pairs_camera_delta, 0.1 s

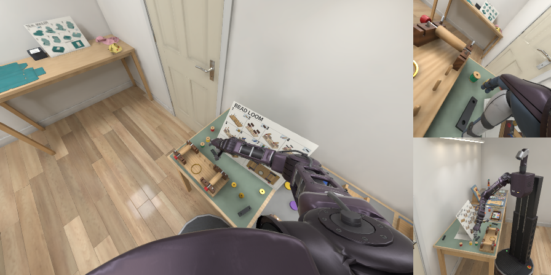R 50 75 799, -2 56 83, -53 -71 47, 80, tips 13 -7 104, 20 86 105, 6 86 105, -8 34 55, -18 33 49. Base. Head -8 55. Camera 747, 0 -57 -82

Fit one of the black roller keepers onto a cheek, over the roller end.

position x=+0 y=+3 z=+4 grip=-1 thumb thumb_x=+0 thumb_y=+0 thumb_z=+0 index index_x=+0 index_y=+1 index_z=+0 middle middle_x=+0 middle_y=+0 middle_z=+0 ring ring_x=+0 ring_y=+0 ring_z=+0 little little_x=+0 little_y=+0 little_z=-1 | base forward=+0 left=+0 turn_left=+0.0 | head pan=-0.2 tilt=-0.1
